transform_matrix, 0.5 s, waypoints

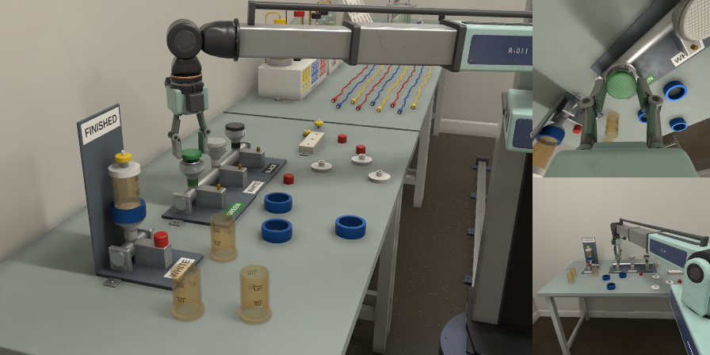R 456 -764 134, 0 0 -100, -76 65 0, 46. Base. Camera 1538 -229 560, -88 -30 -38, -32 95 0
matrix: -0.649 -0.761 0.000 0.456 -0.761 0.649 0.002 -0.764 -0.001 0.001 -1.000 0.134; gripper: 0.046
base: 0.000 0.000 0.000

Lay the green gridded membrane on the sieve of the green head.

matrix: -0.649 -0.761 0.000 0.457 -0.761 0.649 0.002 -0.765 -0.001 0.001 -1.000 0.121; gripper: 0.043
